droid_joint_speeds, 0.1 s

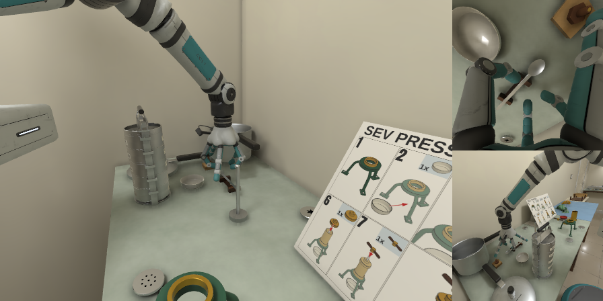R joints -45 63 69 0 47 40, 524 469 48, 0 0 -100, 100 8 0, 48, tips 0 -32 133, 113 -37 129, 19 26 133, -19 26 133, -113 -37 129. Torso joints 774. Base. Camera 505 -295 373, 3 94 -33, 100 -4 -2

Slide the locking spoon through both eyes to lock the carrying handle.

[-0.08, 0.11, -0.20, 0.03, 0.08, 0.67, 0.70, 0.000, 0.000, 0.000, 0.000, 0.000, 0.000, 0.000, 0.000, 0.000, 0.000, 0.000, 0.000, 0.000, 0.000, 0.000, 0.000, 0.000, 0.000, 0.00]
